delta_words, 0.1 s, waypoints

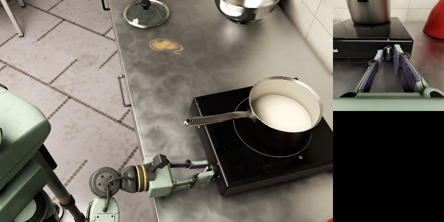R 79 743 375, 95 22 22, 23 0 -97, 24. Camera 1684, -1 79 61, 100 2 0

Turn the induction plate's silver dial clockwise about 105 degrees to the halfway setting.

R right 0 close 24
